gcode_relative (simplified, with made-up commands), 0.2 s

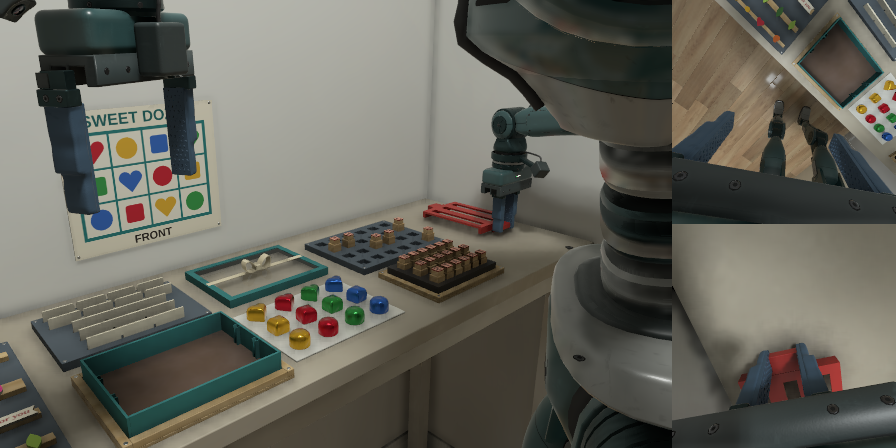R 143 -649 22, 0 0 -100, 50 87 0, 29. L 384 162 295, 0 0 -100, 0 -100 0, 110. Base. Camera 91 515 398, 32 -89 -32, -94 -34 -1

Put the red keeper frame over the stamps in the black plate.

T1 G91 G1 X-0.6 Y-0.1 Z24.2 A0.0 B0.0 C0.0 S0.3
